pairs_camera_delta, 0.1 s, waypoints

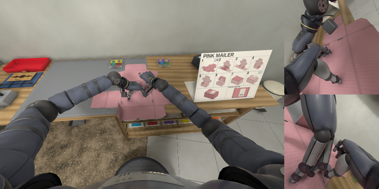R 13 -97 778, -12 13 98, -60 -80 3, 33, tips 18 14 111, 15 80 111, 6 44 74, -10 40 66, -21 39 59. L -39 14 707, 1 61 79, -92 32 -23, 94, tips 15 8 124, 21 -98 126, 4 -105 124, -12 -101 121, -28 -99 105. Base. Head -2 52. Camera 580, 0 -62 -79

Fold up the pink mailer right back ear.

R: position x=+5 y=-7 z=-6 rotation rx=+0.0 ry=-0.1 rz=+0.1 grip=+1 thumb thumb_x=-2 thumb_y=-2 thumb_z=+0 middle middle_x=+0 middle_y=+0 middle_z=+0 ring ring_x=+0 ring_y=+0 ring_z=+0 little little_x=+0 little_y=+1 little_z=+0 | L: position x=-2 y=+9 z=+9 rotation rx=-0.8 ry=-0.5 rz=+0.5 grip=-14 thumb thumb_x=+0 thumb_y=-3 thumb_z=+1 index index_x=+0 index_y=-1 index_z=+0 middle middle_x=+1 middle_y=+4 middle_z=+2 ring ring_x=+0 ring_y=+0 ring_z=+0 little little_x=+0 little_y=-1 little_z=-1 | base forward=+0 left=+0 turn_left=+0.0 | head pan=+0.2 tilt=+0.0
